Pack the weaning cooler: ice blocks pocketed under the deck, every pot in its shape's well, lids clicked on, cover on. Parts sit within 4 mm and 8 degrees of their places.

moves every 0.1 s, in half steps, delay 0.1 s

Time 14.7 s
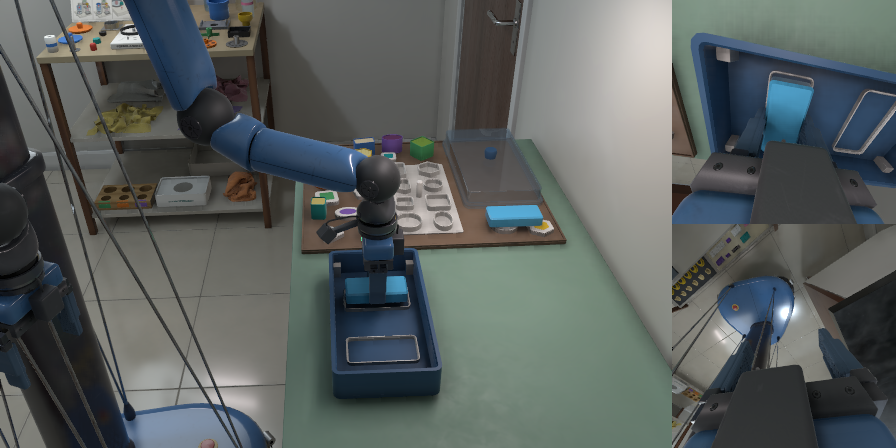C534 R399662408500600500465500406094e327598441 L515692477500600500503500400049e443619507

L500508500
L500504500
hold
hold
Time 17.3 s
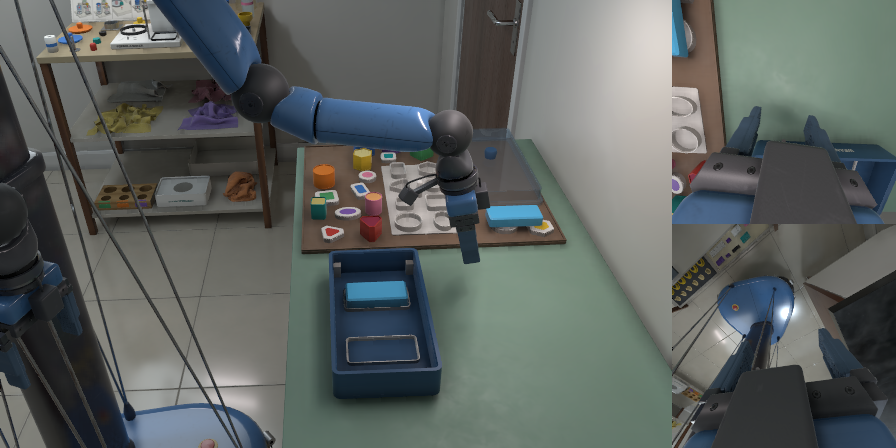C534 R399661408500600500465500406094e327598441 L559677486523597498490500400063e469607505

hold
hold
hold
hold
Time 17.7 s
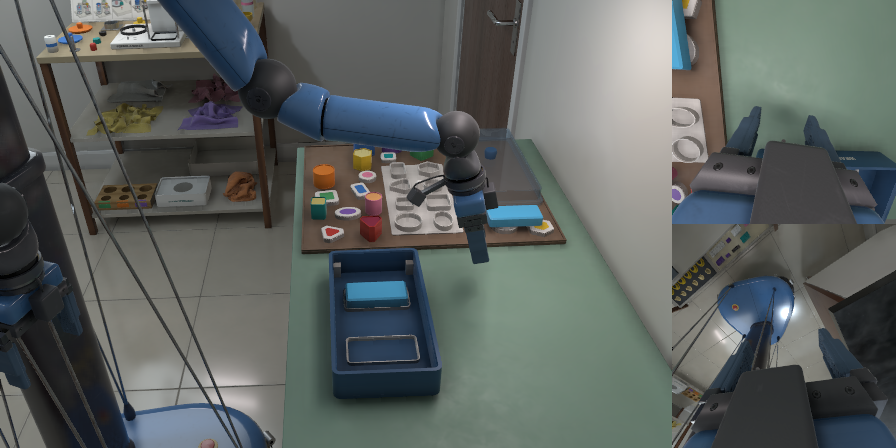C534 R399662408500600500465500406094e327598441 L562677487525597498490500400063e471606505

B502504502
B506514507
B512528514
B517540521
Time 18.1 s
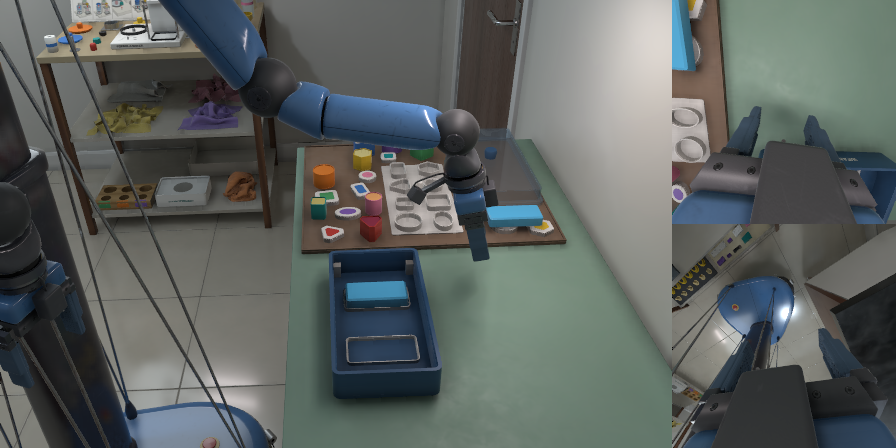C534 R401662410501600501466501406094e329598442 L563677490525597499491501400063e472606508

B520548525
B521549525
B519545523
B515536519
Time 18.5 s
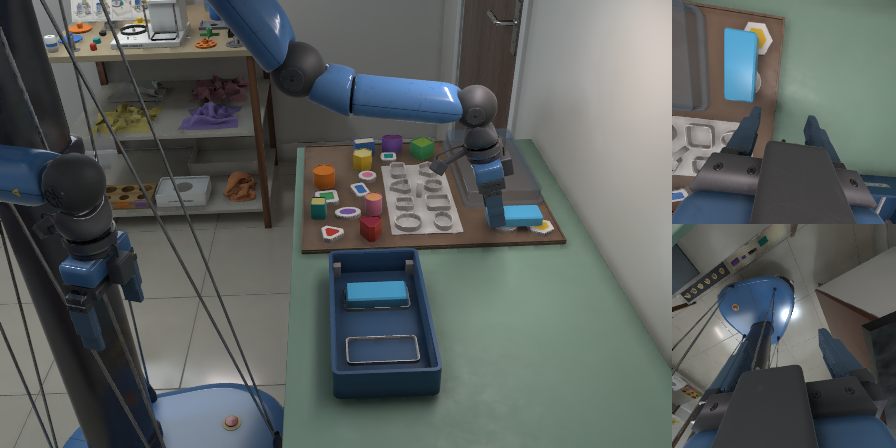C534 R421661428500600500473500404094e345598454 L577678519525597500498500400063e484606530

B510523513
hold
hold
L496494492501500498500
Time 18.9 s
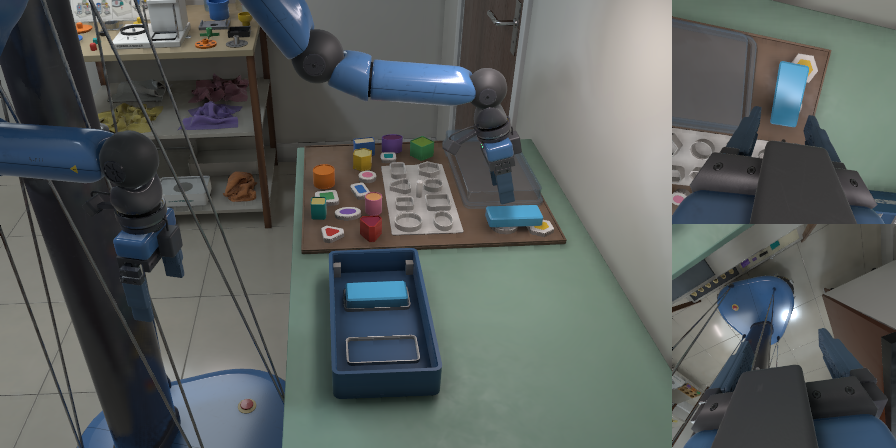C534 R431661439500600500477500403094e354598461 L583678536525597500502500400063e489606543

hold
hold
hold
hold
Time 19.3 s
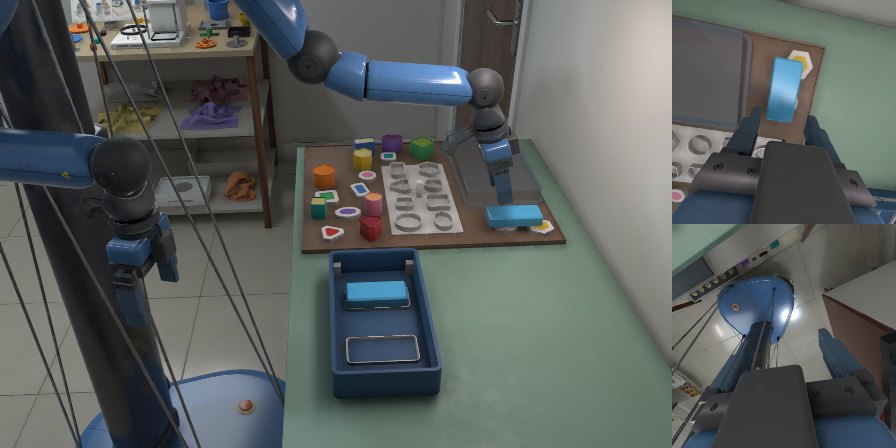C534 R430662437500600501477501403094e354598461 L582677534526597501502500400063e489606542

hold
hold
hold
L507520498
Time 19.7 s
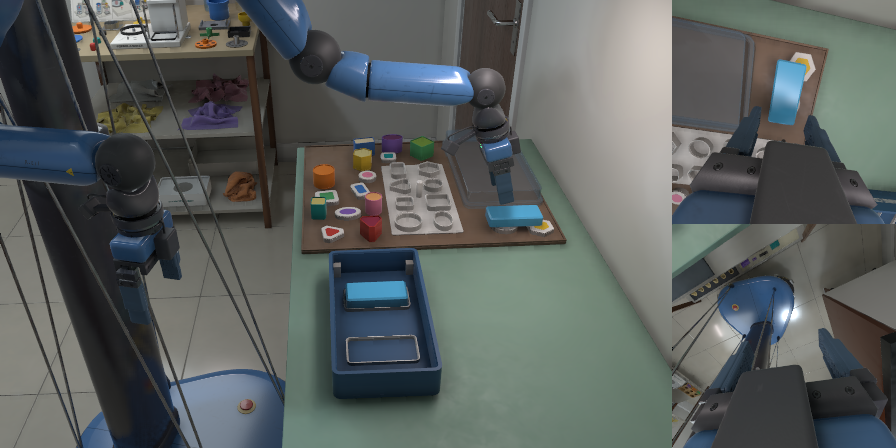C534 R430661438500600500477500403094e354598461 L582678535526597500502500400063e489606543

L516542501
L520548502
L519542500
L509538499501500498500
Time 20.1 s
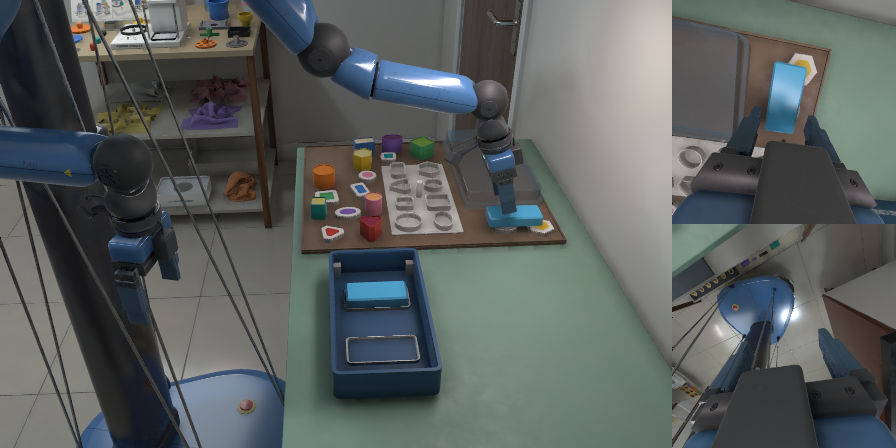C534 R430661438500600500477500403094e354598461 L585685535525597500502500400063e495602542

L501534498
L496520499
L500504500
hold
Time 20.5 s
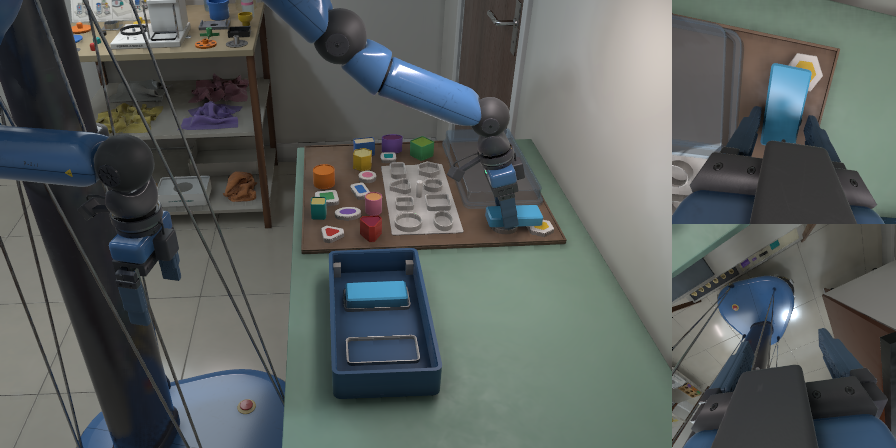C534 R430662438500600500477500403094e354598461 L586692534526597501502500400063e501596541

L502500501500500500475
L500500500
hold
hold
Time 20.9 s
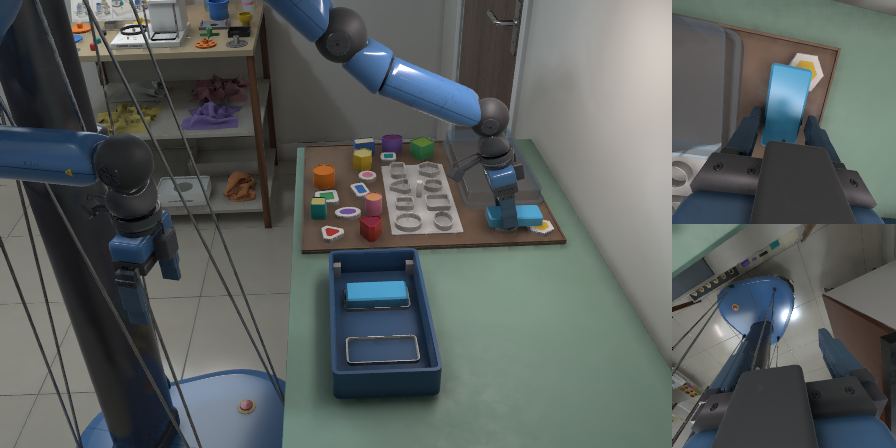C534 R430661438500600500477500403094e354598461 L586692534526597501502500400063e501596541

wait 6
L500498500
hold
hold
L502482501
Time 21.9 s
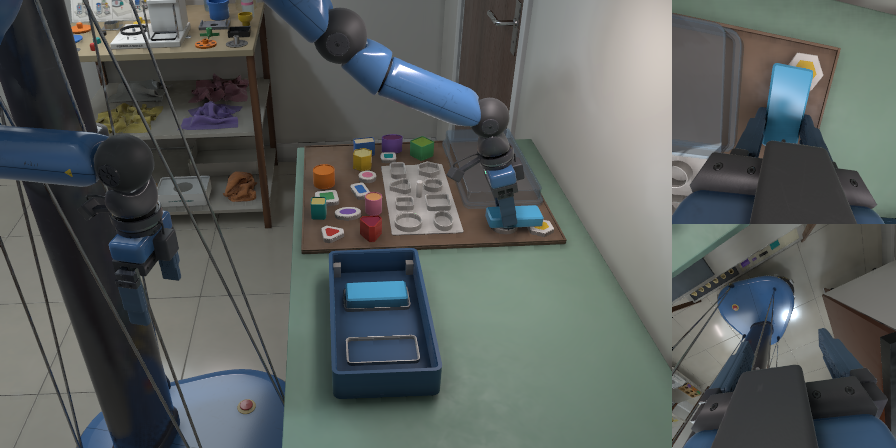C534 R430662438500600500477500403094e354598461 L586692534526597501502500400049e501596541

L502464501
L497454501
L493450496
L476456471
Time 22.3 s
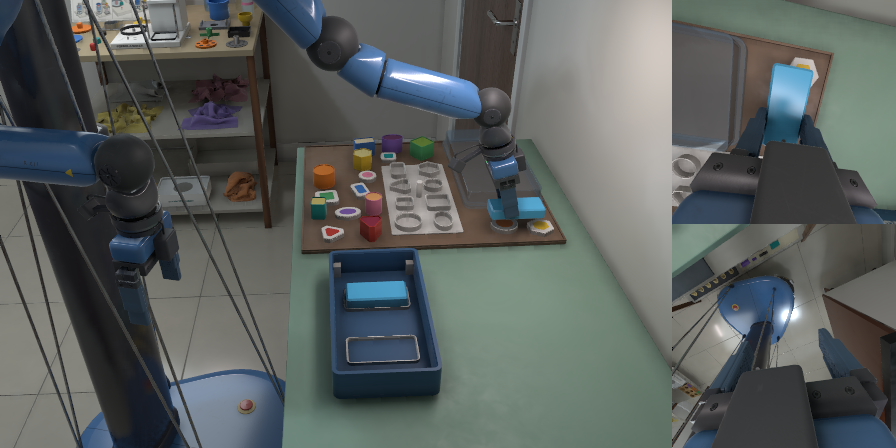C534 R430662438500600500477500403094e354598461 L586685535526597501502500400049e496601542

L457466444
L444482429
L437494422
L434500419
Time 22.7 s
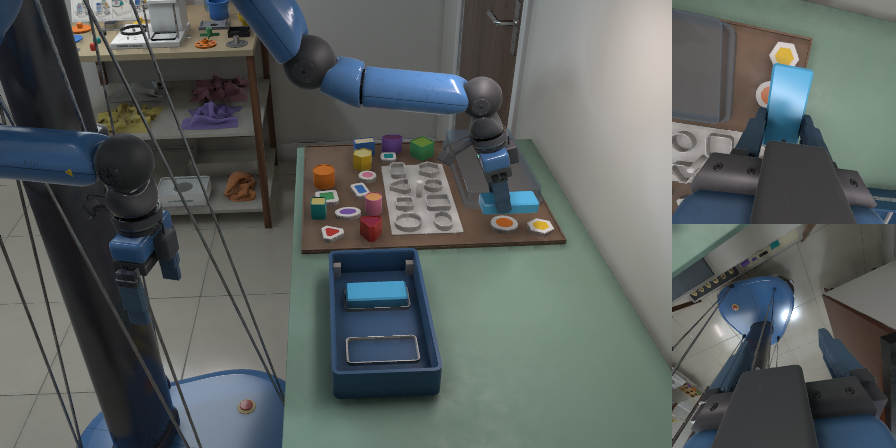C534 R430661438500600500477500403094e354598461 L578678524526596501502500400049e485609539

L436500420
L436502420
L436502420
L436500420
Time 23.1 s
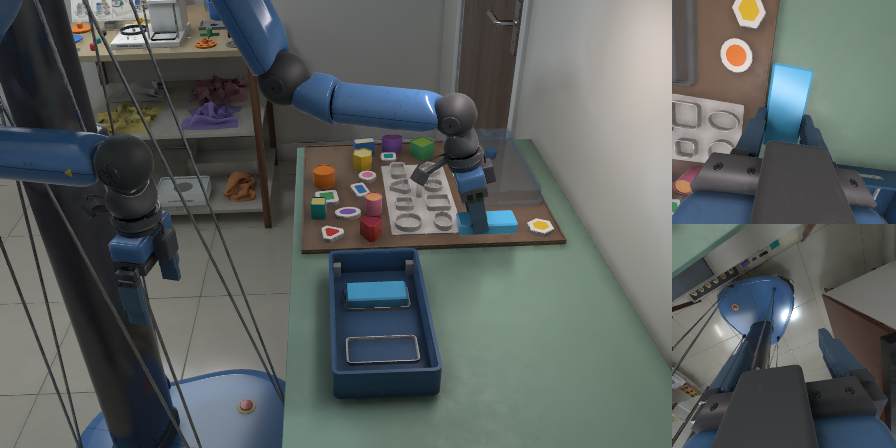C534 R430661438500600500477500403094e354598461 L564678507526596501502500400049e474614534

L436500420
L436500420
L436500420
L436498420
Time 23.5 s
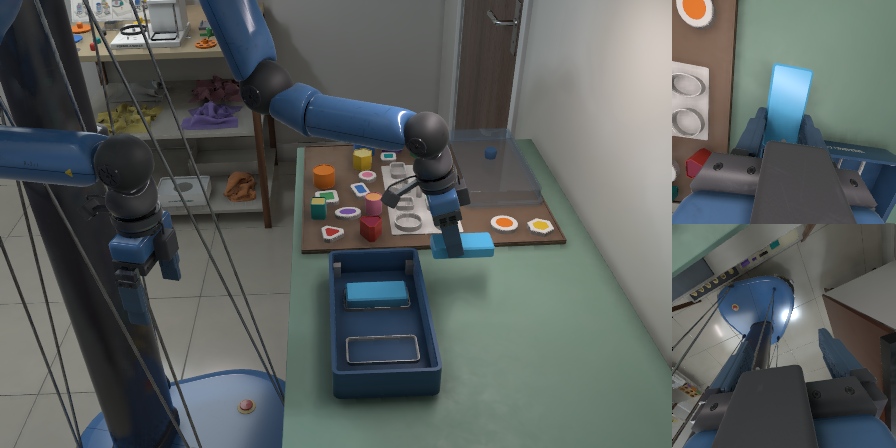C534 R430662438500600500477500403094e354598461 L549678489526596501502501400049e466616530

L436498420499498502500
L436500420
L436500420
L436500420
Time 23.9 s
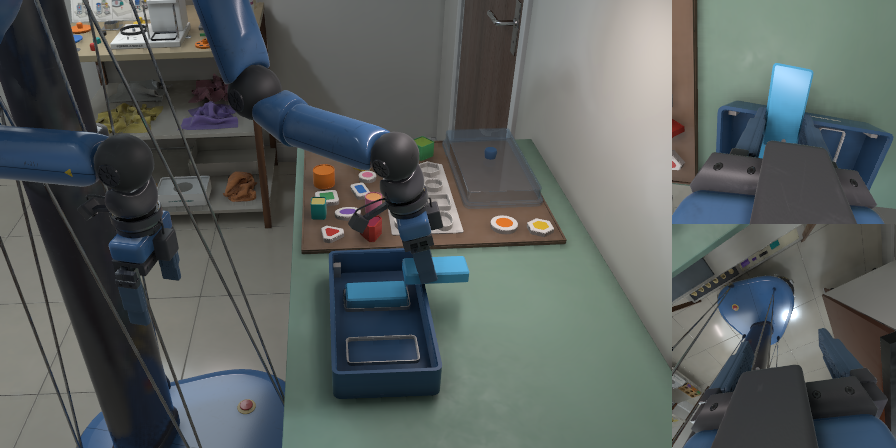C534 R430661438500600500477500403094e354598461 L535678471526597501503501400049e462616525

L436498420
L437498422
L438502425
L449508437
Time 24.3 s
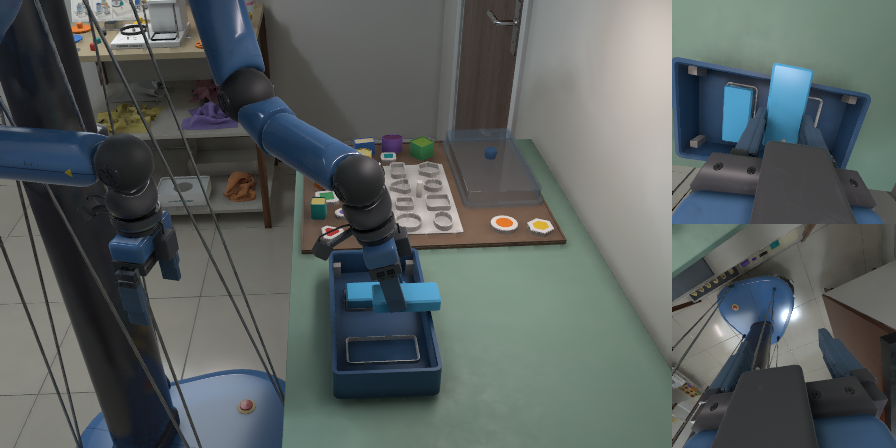C534 R430662438500600500477500403094e354598461 L521678454526597501503501400049e459614518

L464514456
L482510477
hold
hold
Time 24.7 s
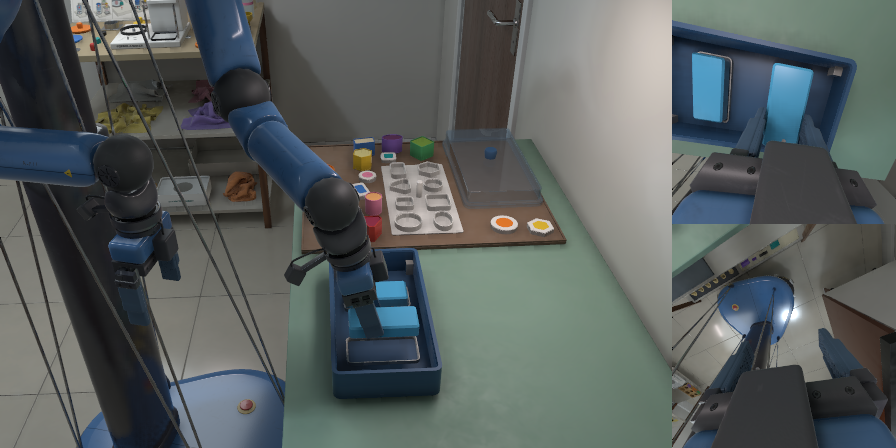C534 R430662437500600500477500403094e354598461 L512681444526597501503501400049e458612512

L501500503
L499504502
L499520502
L499540502
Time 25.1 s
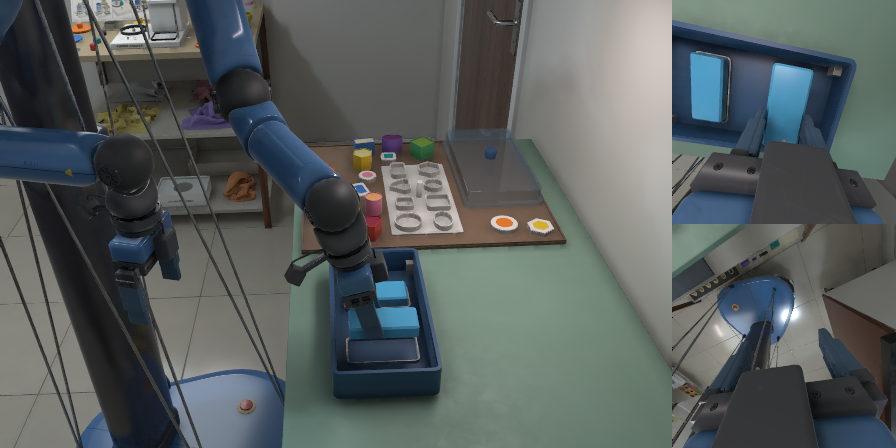C534 R430661438500600500477500403094e354598461 L513681444525597501503500400049e458612512

L499546502
L499542502
L500530500
L500520500
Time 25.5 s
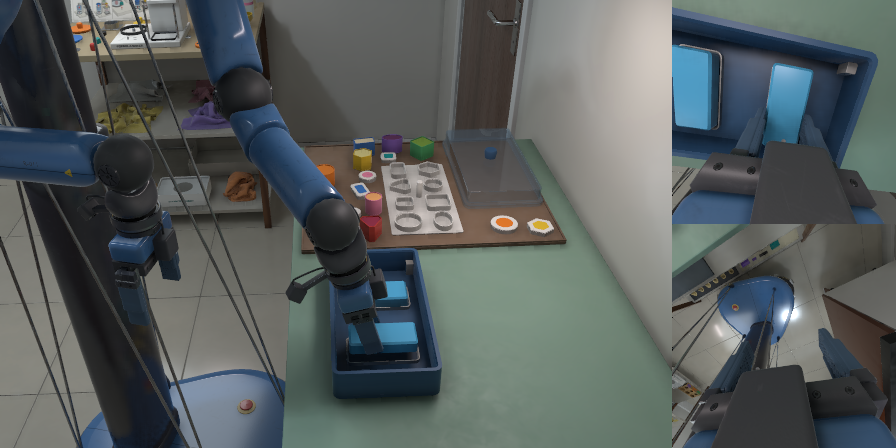C534 R430662438500600500477500403094e354598461 L512691444525597501503501400049e459611510

L500514500
L500510500
hold
hold
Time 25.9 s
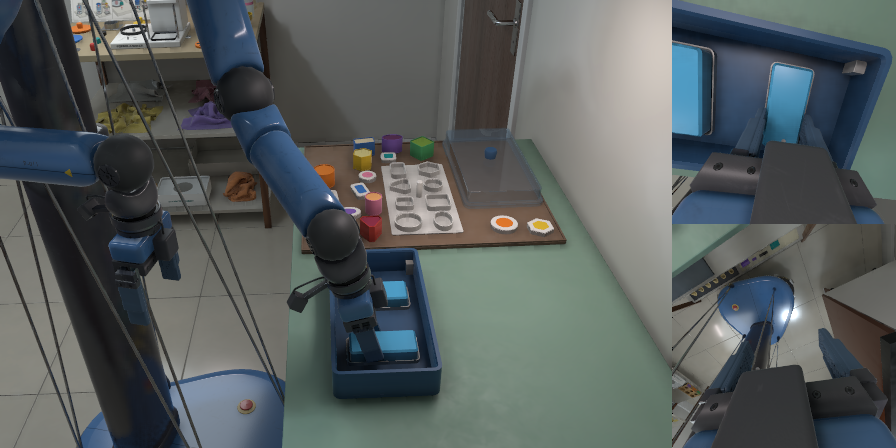C534 R430661438500600500477500403094e354598461 L513694444526597501503500400049e460610509

L497504501500500500500
hold
hold
L497504501500500500510
hold
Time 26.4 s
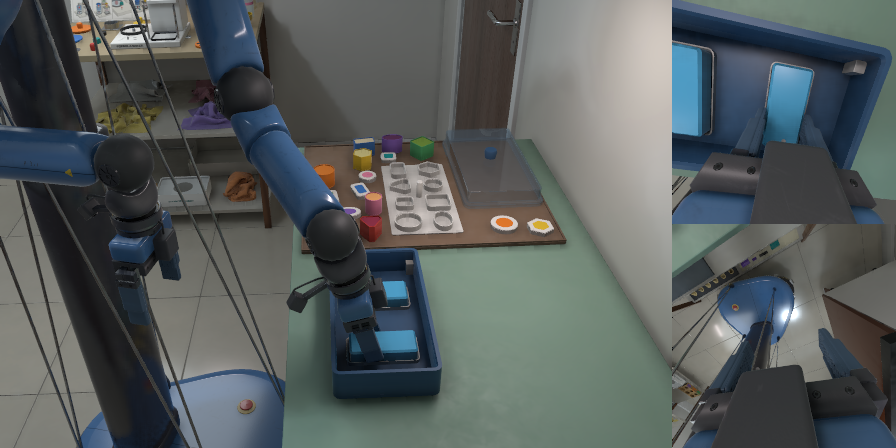C534 R430662438500600500477500403094e354598461 L513694444526597501503500400049e460610509

hold
hold
L501496498
L500478500
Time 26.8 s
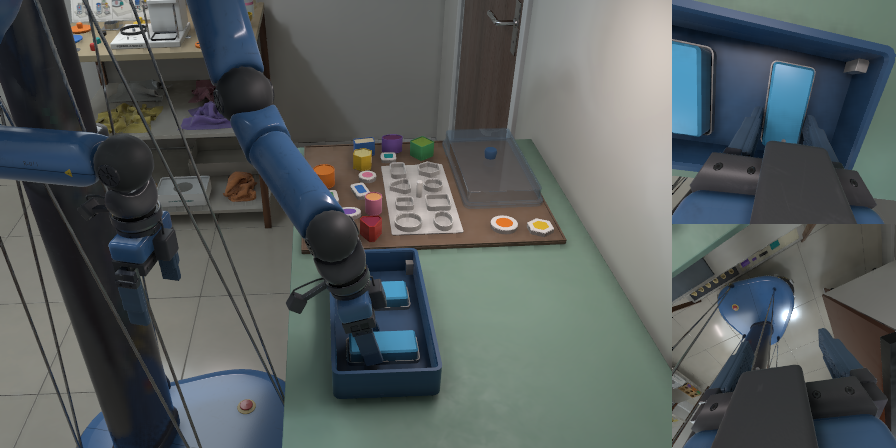C534 R430662438500600500477500403094e354598461 L512695444526597501503500400059e460610509

L500456500
L499440502
L502434507500498500473
L510446539501488503500
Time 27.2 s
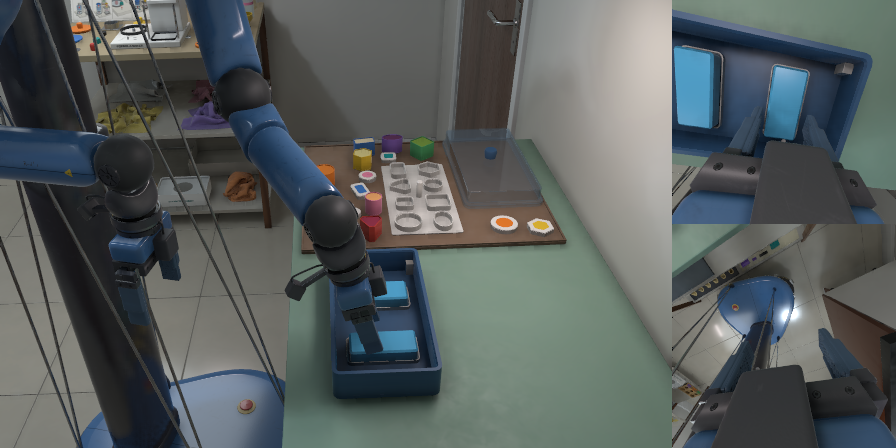C534 R430662438500600500477500403094e354598461 L512686444526597501503500400059e459612511

L520462574500478506500
L525484597500472506500
L526498606500470506500
L526504607500470506500
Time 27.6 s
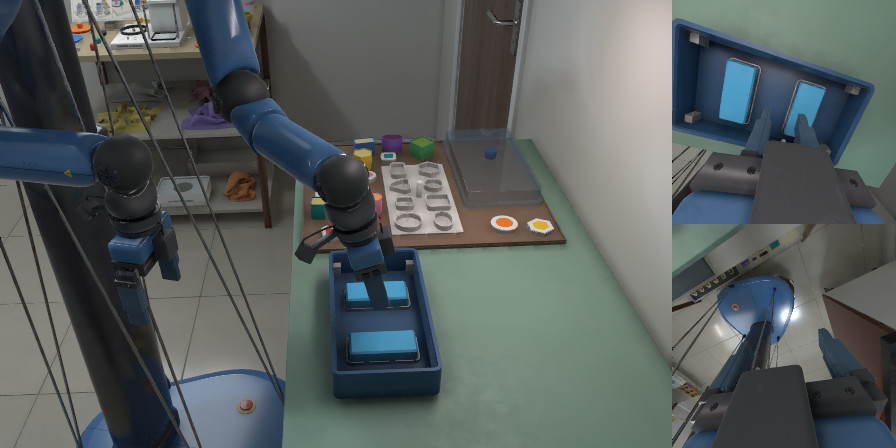C534 R430662437500600500477500403094e354598461 L516677457523597504517500401032e457616521

L526504607498470506500
L526506606498470506500
L526504606498470506500
L526504606498470506500
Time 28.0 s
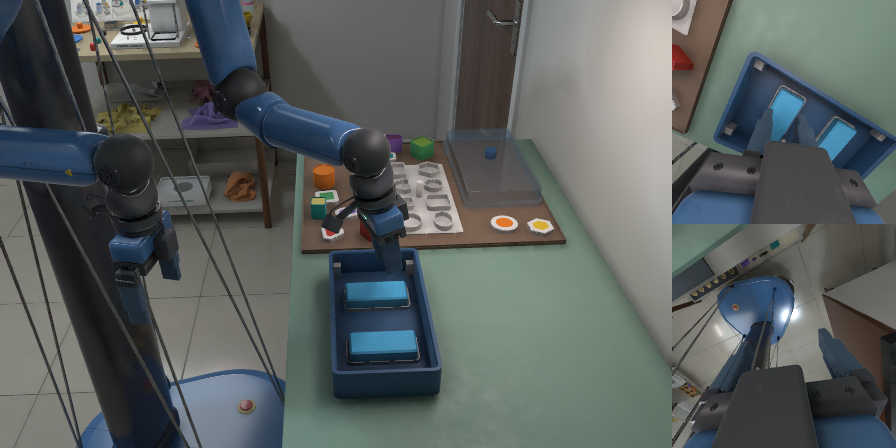C534 R430661438500600500477500403094e354598461 L522678481517598506539499408032e454619532

L526504606498470506500
L526504606499470504500
L524504605499472504500
L527502604498472506500
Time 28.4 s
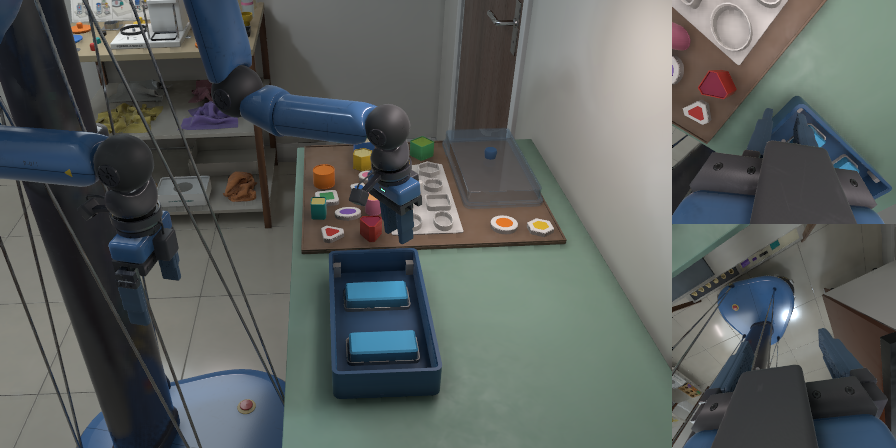C534 R430661438500600500477500403094e354598461 L528679504511599507559499419032e452621540

L527502604496470505500
L527504604497470503500
L526504606497470503500
L529504604497472503500
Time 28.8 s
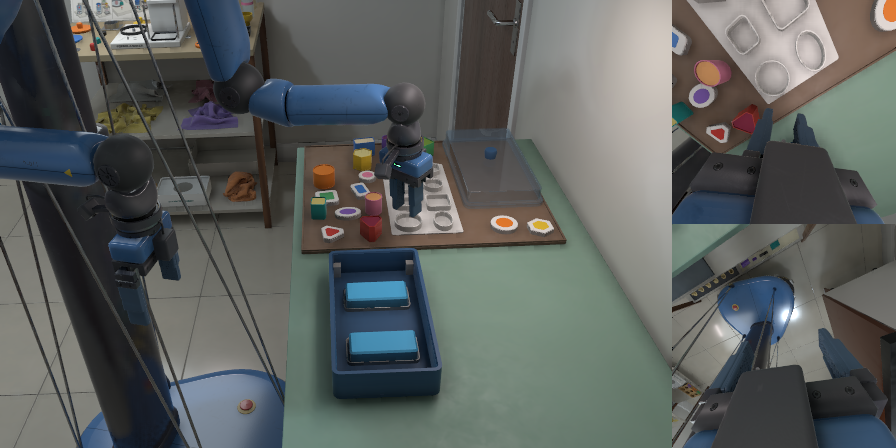C534 R430662438500600500477500403094e354598461 L533680527505600506575500434032e453621544

L527502602497472503500
L527502602497470503500
L527504602497470503500
L526506587496476501500
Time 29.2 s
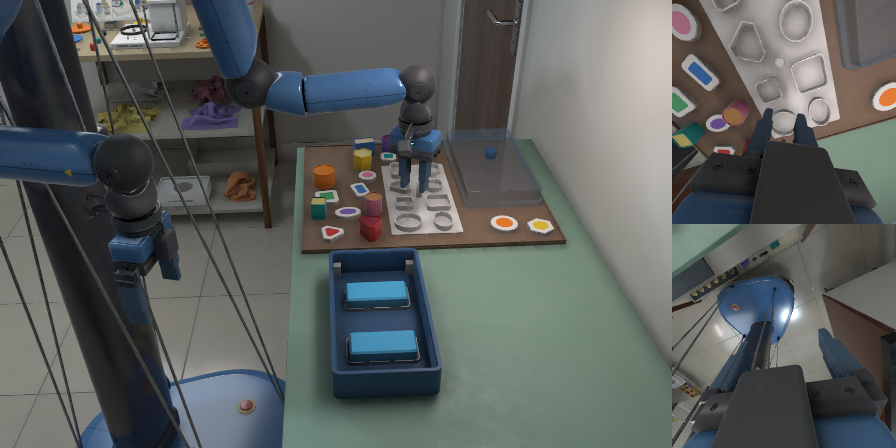C534 R430661438500600500477500403094e354598461 L539681550502600503588500452032e458620548

L519508565497482501500
L509506537499488502500
hold
hold
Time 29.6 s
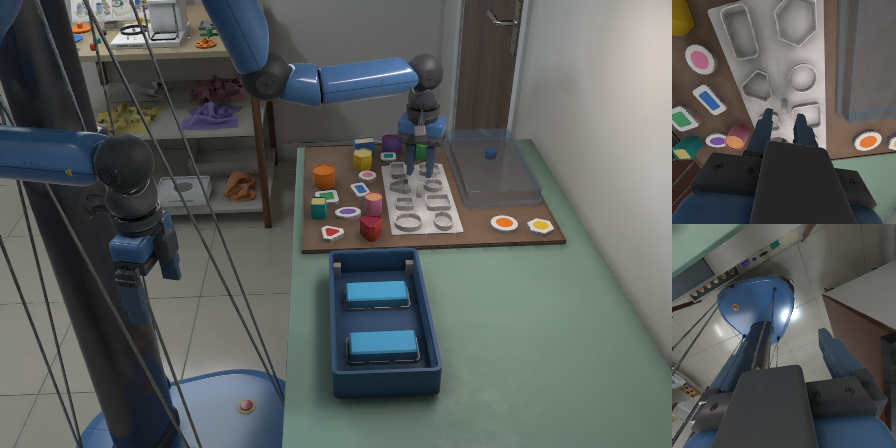C534 R430661438500600500477500403094e354598461 L543682565500600500594500466032e465618552

L501498498
hold
hold
L500524500
